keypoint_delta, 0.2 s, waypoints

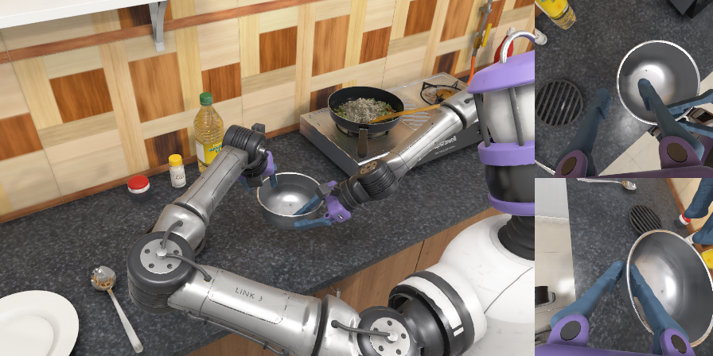R 73 762 782, -78 62 2, -11 -17 98, 3. L -19 695 847, 13 85 50, 99 -17 2, 45. Camera 1770, 0 63 78, 100 0 0

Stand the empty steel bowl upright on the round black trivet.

R500500500499499504500500496 L500520499492501502501499500
